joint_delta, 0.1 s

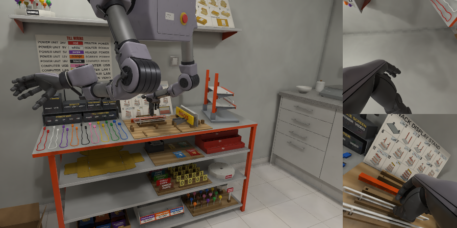R joints -9 7 79 -26 -45 60, 401 -390 86, 2 0 -100, 74 -67 1, 14, tips 15 33 124, 22 62 125, 5 62 125, -11 40 66, -27 38 60. L joints -48 11 128 -70 -54 31, 235 436 354, 5 86 -51, -98 -6 -21, 96, tips 15 12 123, 26 -105 124, 5 -106 125, -16 -106 122, -40 -102 103. Torso joints 717. Base. Camera -644 730 555, 59 -76 -29, -79 -62 2

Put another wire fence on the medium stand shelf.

R510497453479534524500t500500500i500500500m500500500r500500501l500500501 L500500500500500501500 B500500500
